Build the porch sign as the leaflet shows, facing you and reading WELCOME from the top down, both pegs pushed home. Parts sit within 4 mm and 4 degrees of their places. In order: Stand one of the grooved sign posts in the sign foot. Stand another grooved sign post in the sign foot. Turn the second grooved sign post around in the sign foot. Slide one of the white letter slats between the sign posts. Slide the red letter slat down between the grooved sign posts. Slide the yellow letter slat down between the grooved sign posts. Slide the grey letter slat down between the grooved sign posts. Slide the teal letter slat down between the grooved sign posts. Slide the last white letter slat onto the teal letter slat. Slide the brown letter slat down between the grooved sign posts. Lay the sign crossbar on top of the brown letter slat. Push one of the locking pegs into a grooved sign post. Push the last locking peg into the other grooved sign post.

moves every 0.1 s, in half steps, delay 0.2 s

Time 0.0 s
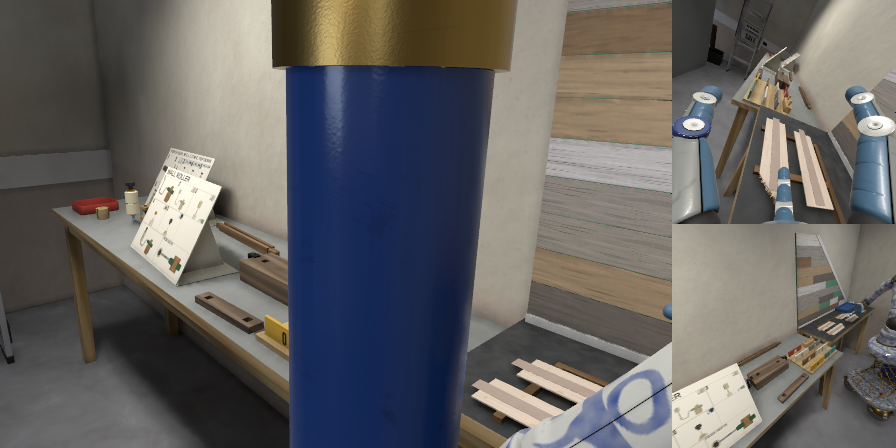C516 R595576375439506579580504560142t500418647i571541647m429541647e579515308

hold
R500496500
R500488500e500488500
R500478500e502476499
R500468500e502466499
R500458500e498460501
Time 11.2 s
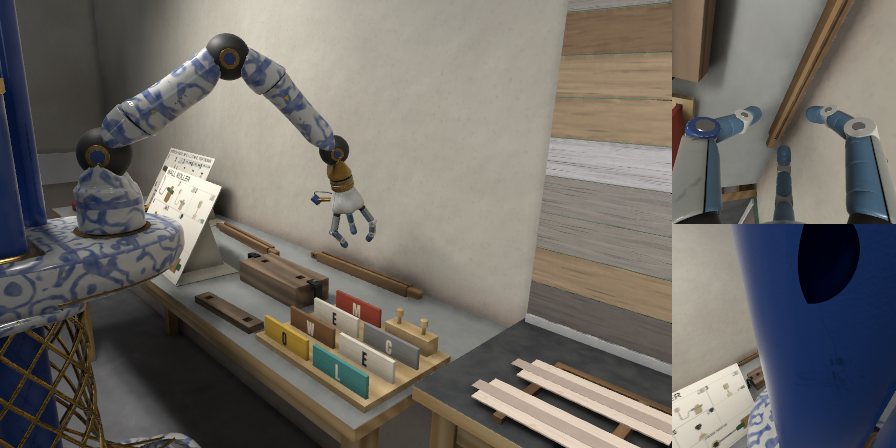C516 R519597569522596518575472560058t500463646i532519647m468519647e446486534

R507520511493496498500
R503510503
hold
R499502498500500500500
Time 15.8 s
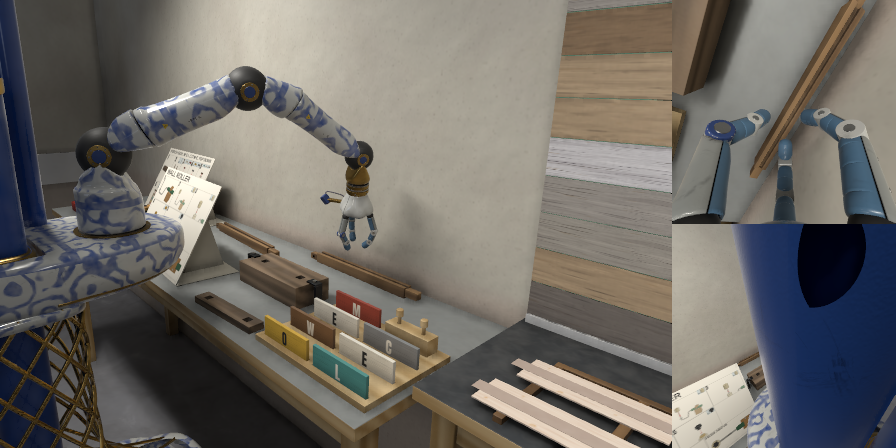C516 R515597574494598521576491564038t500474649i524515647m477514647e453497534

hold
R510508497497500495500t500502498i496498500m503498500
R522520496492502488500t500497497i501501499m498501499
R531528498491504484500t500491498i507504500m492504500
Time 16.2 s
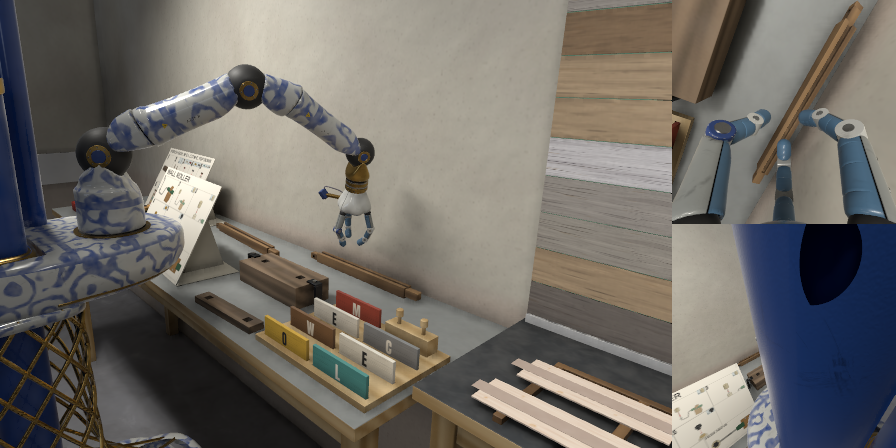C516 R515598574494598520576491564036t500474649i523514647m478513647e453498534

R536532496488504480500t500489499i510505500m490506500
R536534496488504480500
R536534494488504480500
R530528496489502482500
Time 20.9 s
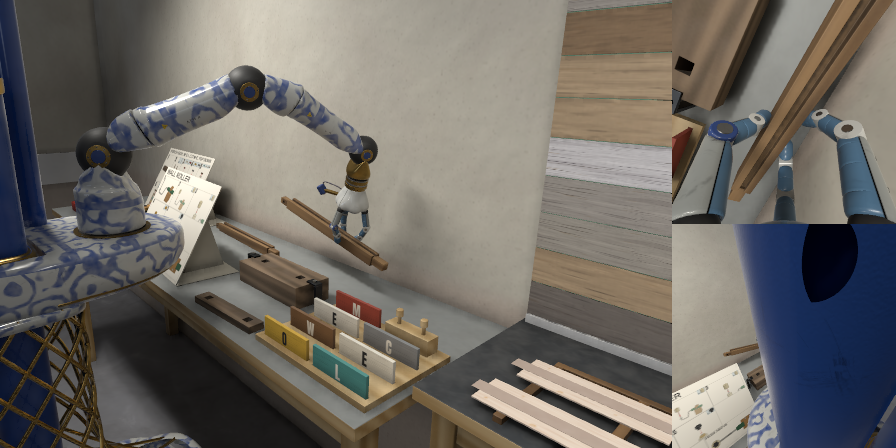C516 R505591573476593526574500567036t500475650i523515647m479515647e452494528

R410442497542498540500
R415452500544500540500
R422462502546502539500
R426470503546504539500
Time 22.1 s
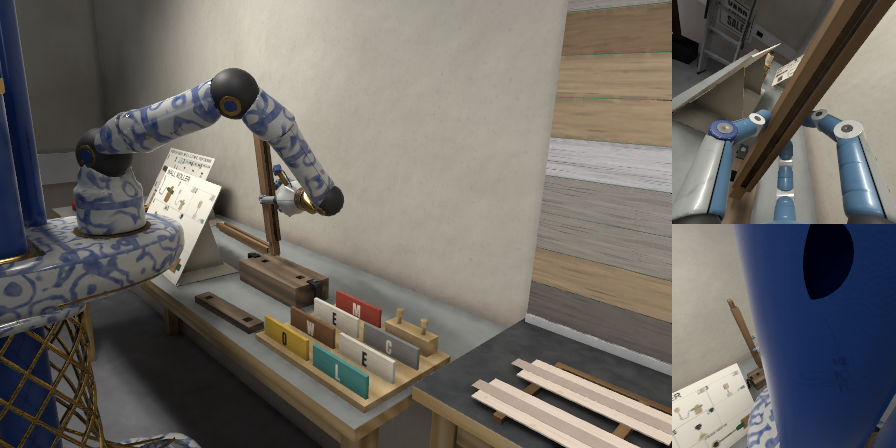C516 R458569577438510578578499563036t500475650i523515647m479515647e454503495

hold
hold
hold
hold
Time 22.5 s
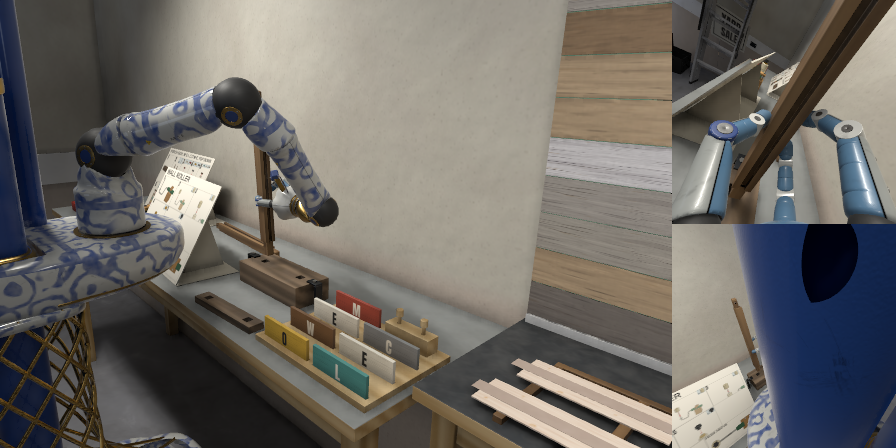C516 R457570577438505578578500562036t500475650i523515647m479515647e455505495

hold
R499500498501500502500
R497506497501498504500
R497510497503498503500
R495510497505498503500
R495510497503498503500
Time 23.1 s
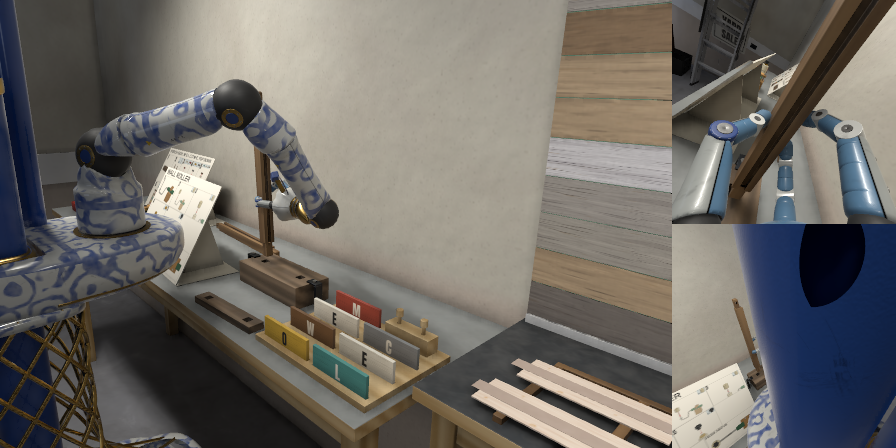C516 R457571576437503578578500563036t500475650i523515647m479515647e455507495

R498512499503498503500
R498512501
R498510499502498501500
R498510499
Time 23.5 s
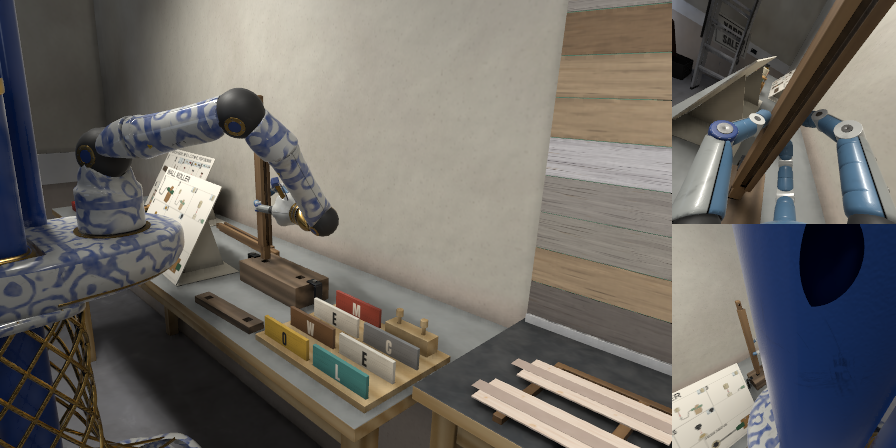C516 R456573576436500577577500564036t500475650i523515647m479515647e457511495

R499510498501498502500
R500510500
R500510500
R500512500
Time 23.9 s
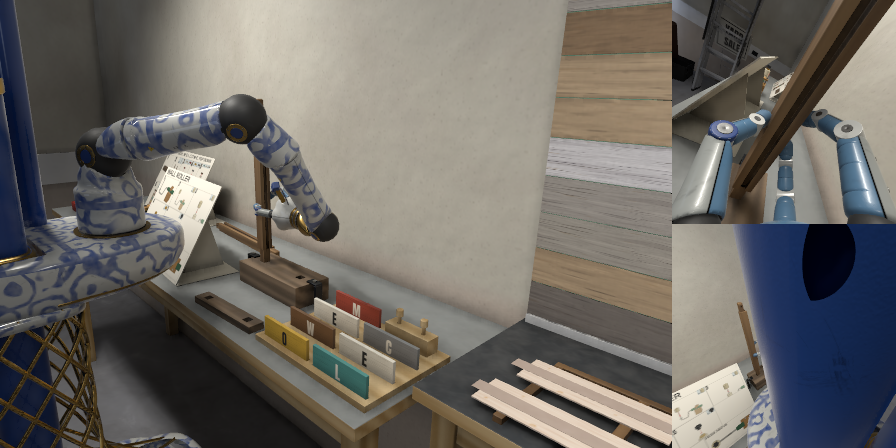C516 R456576576435499576576501565036t500475650i523514647m479515647e457513495

R500512500
R500510500
R500510500
R498512501
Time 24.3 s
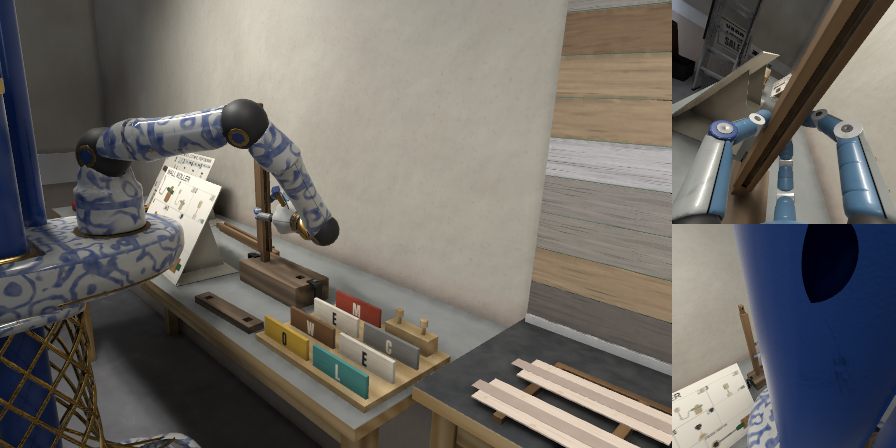C516 R456578576435499576576501565036t500475650i523514647m479515647e458515496

R498512501
R500512500
R499512498
R499512498
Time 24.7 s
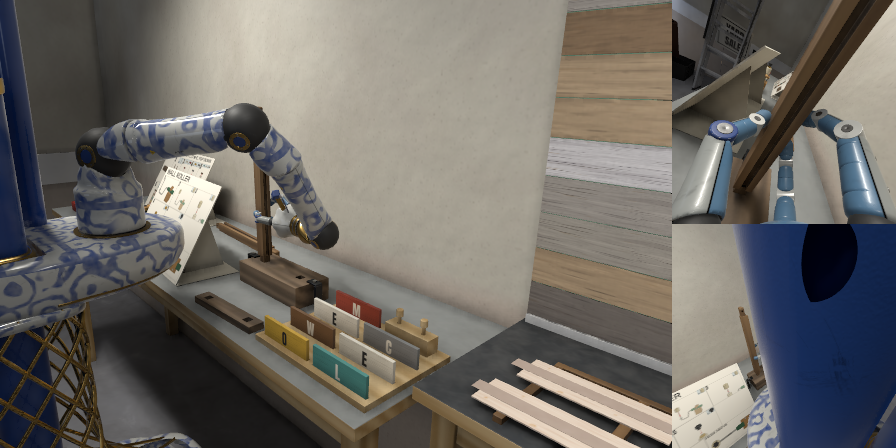C516 R456581576435499576576501565036t500475650i523514647m479515647e459517496

R500510500
R500512500
R500512500
R500512500
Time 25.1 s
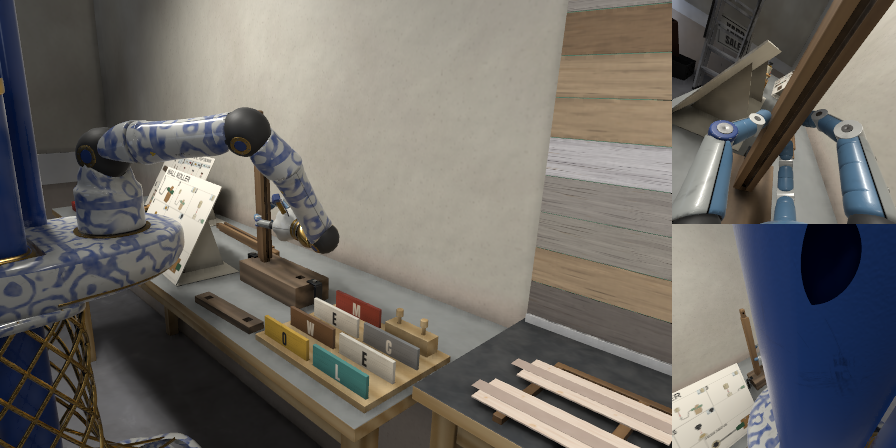C516 R456583576435499576576501565036t500475650i523515647m479515647e459520496

R500512500
hold
hold
R500504500t500521491i500499499m498498500
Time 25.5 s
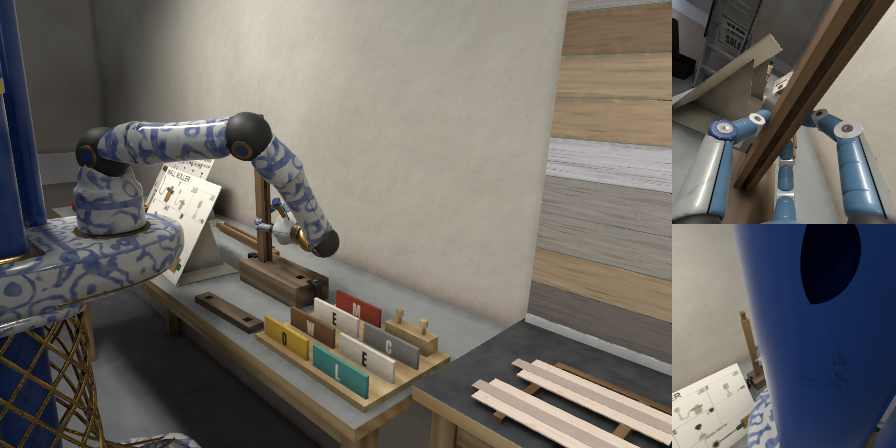C516 R456585576435499576576501565036t500475650i523515647m479515647e459521497

R502504501t500509497i500499500m499499500
R504504501t500499500i500499500m500499500
R510502497t500497501i500497500m499498500
R519500485t500497500i501498500m498498500
R529498469t500498500m497500500
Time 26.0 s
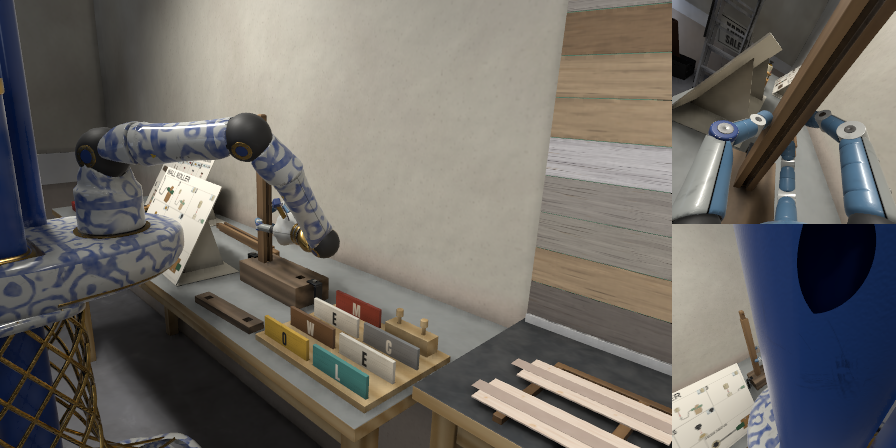C516 R457585576435499576576501565039t500474650i525518648m479518647e459522497

R532494466499502498500t500496499i504501499m495501500
R531490477495504495500t500490497i508503499m491503500
R534480495486506487500t500489497i510504499m489504500
R539468514478510479500t500494498i506502500m492502500
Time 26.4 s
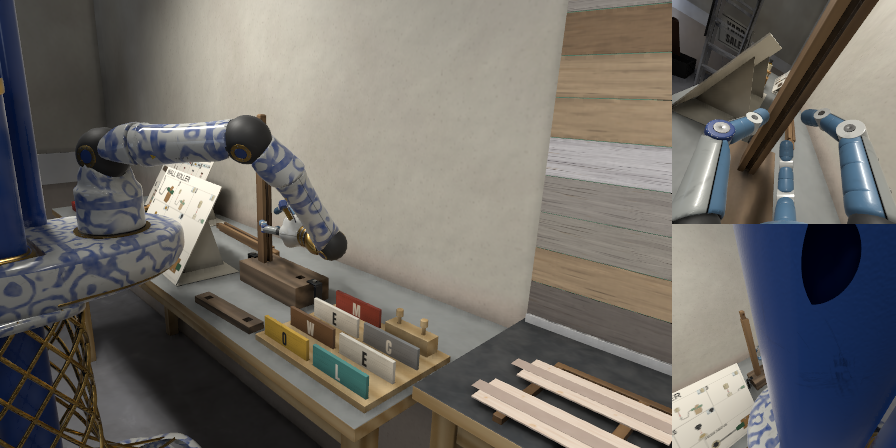C516 R463585571436500577577501564045t500470649i527517647m475518647e459521495

R545458529472514472500i501500500m497500500
R548454539466518468500t500501500m501498500
R547452543464518466500
R544452548465518464500t500501500
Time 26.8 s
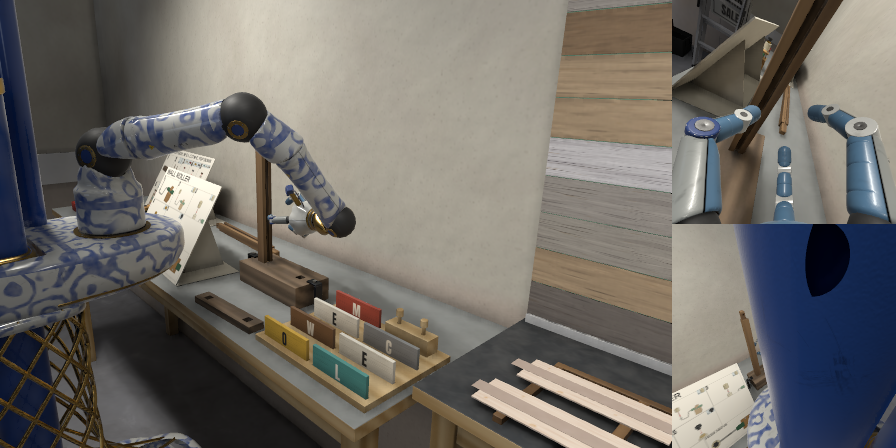C516 R471579574444523579581498558061t500462647i533519647m467520647e455503499

R541452551465518464500
R537452554465518464500
R533452560465518462500
R528450565467518461500
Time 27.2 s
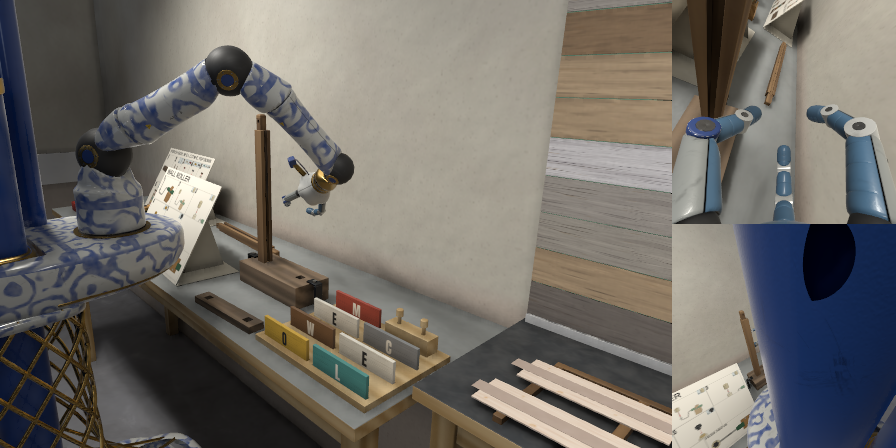C516 R481570585464555575587490549059t500463647i533519647m468518647e446483510

R522450573469518461500
R513452579469516461500
R494456593470516458500
R474462604473514460500
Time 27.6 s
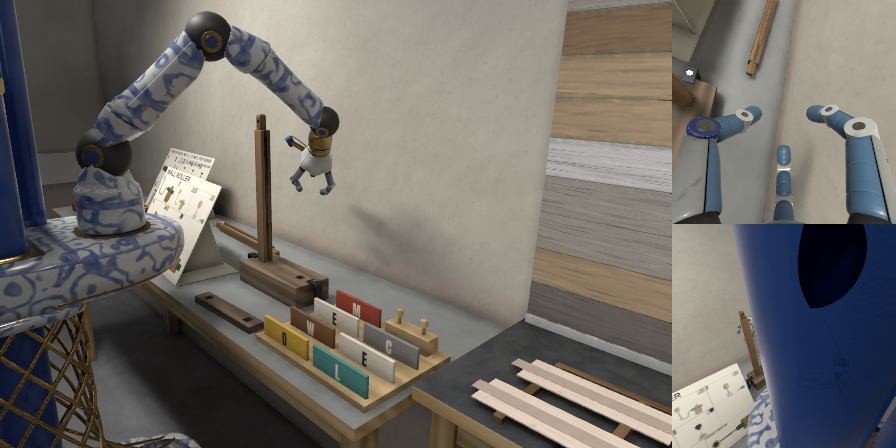C516 R487561599491578562587476542059t500463647i533519647m468518647e432469525

R451474609480510464500
R431494606486506473500
R413516594489502482500
R406534583491498490500
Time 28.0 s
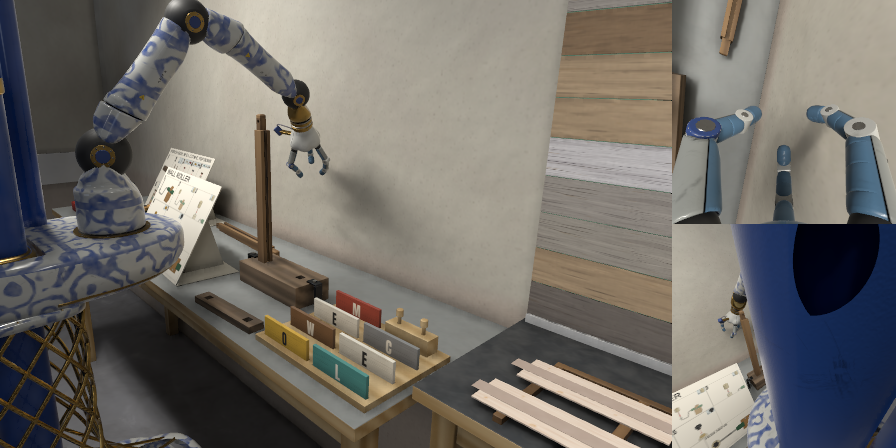C516 R481555619518586548582460540058t500463647i533519647m468518647e416462542

R404550574491496498500
R406560565490496503500
R410568559486496504500
R414576556485494506500
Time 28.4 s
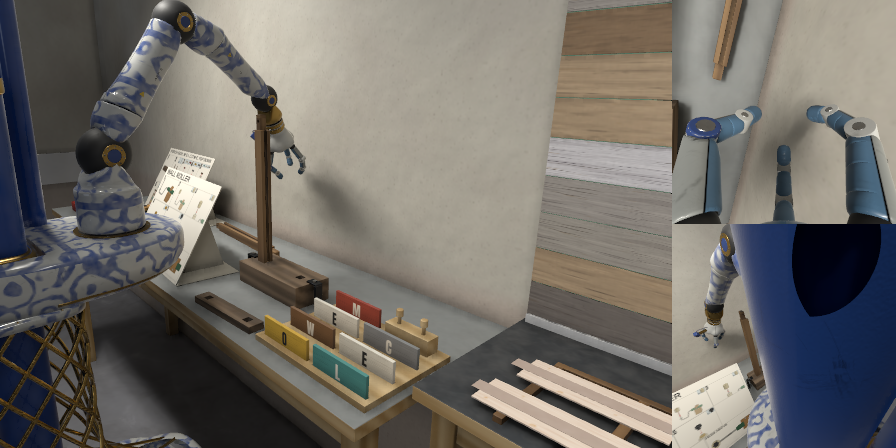C516 R462562636522588542580459544058t500463647i533519647m468518647e407464556

R419584553479496508500
R427592551473496507500
R435598551469496506500
R444602546464498506500
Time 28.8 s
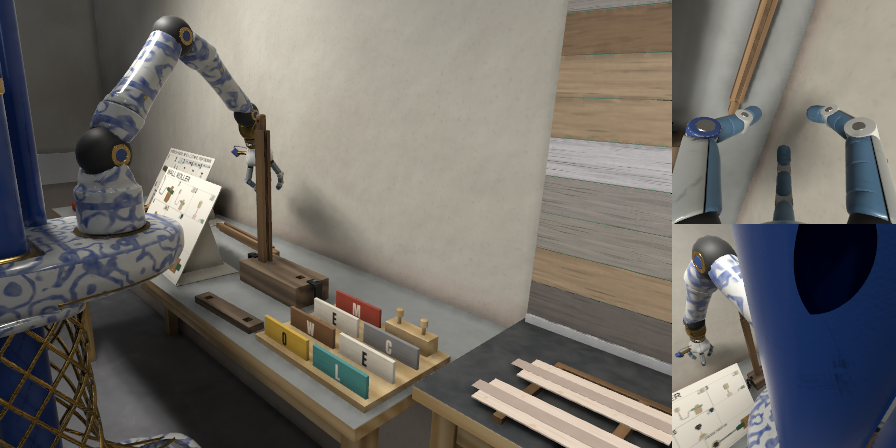C516 R445579647517594531580468551058t500463647i533519647m468518647e402474573

R457600541464500506500
R470592533468500503500
R485570521478500502500
R496546509488500501500
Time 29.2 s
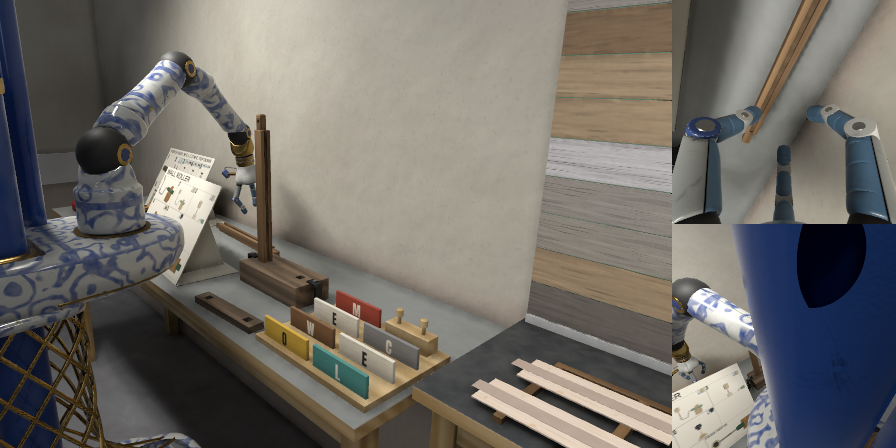C516 R434600656513599506580486558058t500463647i533519647m468518647e398497591

R501522502
R501510502
R501502502500500500500
hold
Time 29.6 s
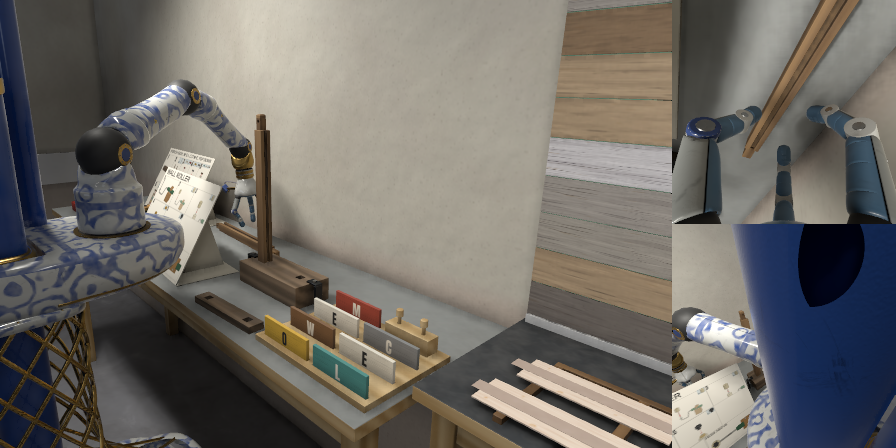C516 R433609657513599497580491559058t500463647i533519647m468518647e398506594

R500498500
hold
hold
hold
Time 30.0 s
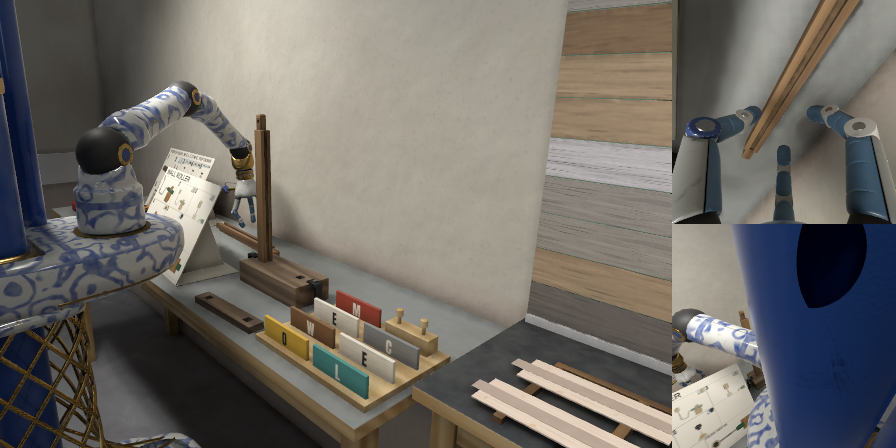C516 R433609657513599497580492559058t500463647i533519647m468518647e398506594

R503516495
R506532492500498500500
R506544492
R505546495
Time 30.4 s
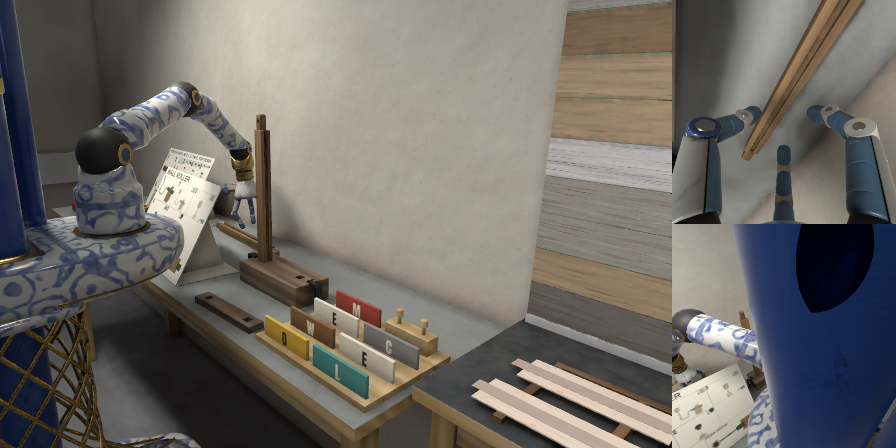C516 R433612657513599497580492560058t500463647i533519647m468518647e399507595

R503540497
R501534498
R499530498
R500526500
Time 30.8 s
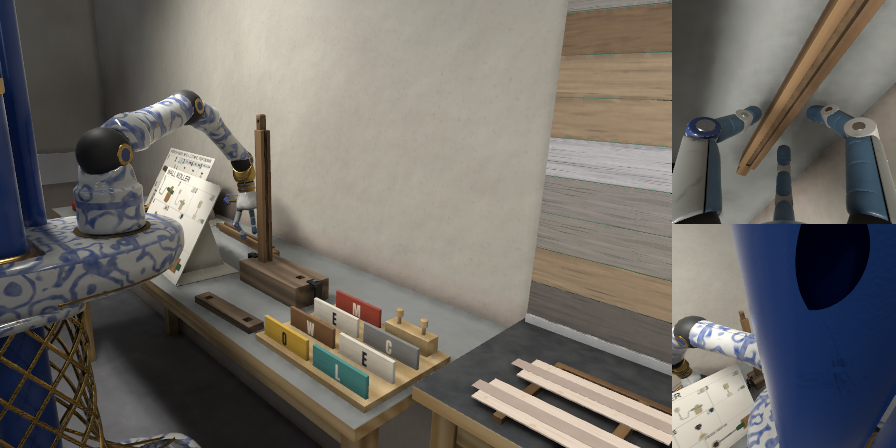C516 R434621656513599497580492560058t500463647i533519647m468518647e400513596

R500514500
hold
hold
hold
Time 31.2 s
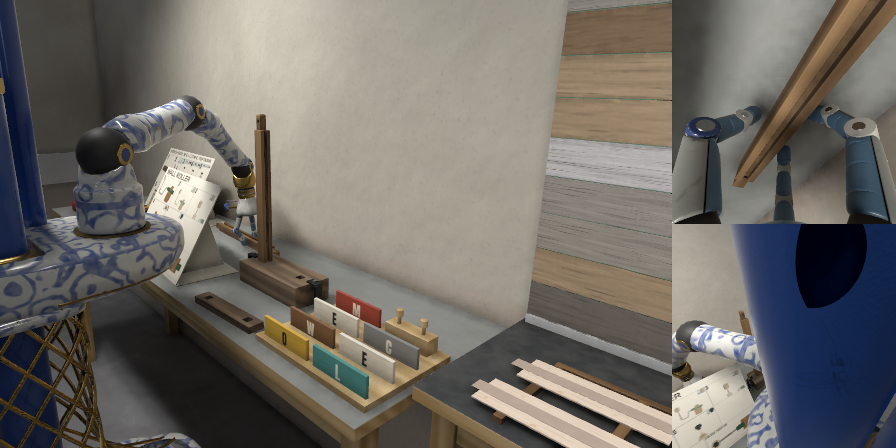C516 R434624656513599497580492560058t500463647i533519647m468518647e400515596

Rt500510500i492495500m509495500
Rt500509503i490494499
R500500500t500517498m509495499
Rt500520495m508495498
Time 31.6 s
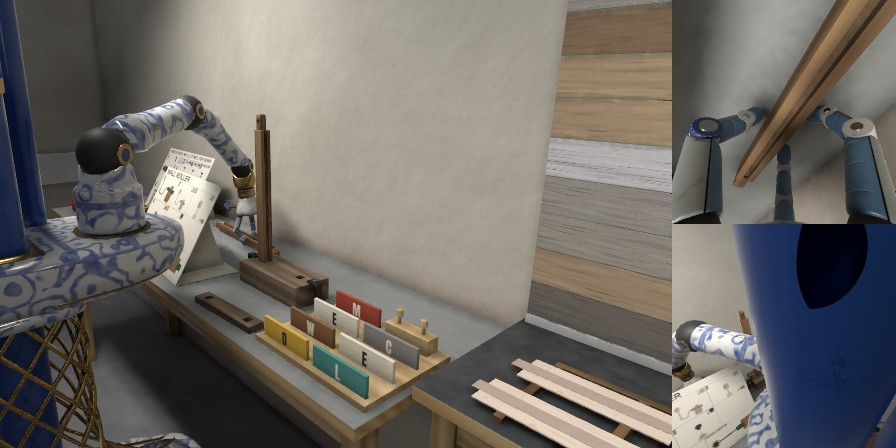C516 R434624656513599497580492560045t500470648i527515647m474515647e400515596

Rt500522493i496497500m508494498
Rt500521493i495494500m508490497
Rt500522492i494489499m507485496
Rt500522491i493484497m507481495
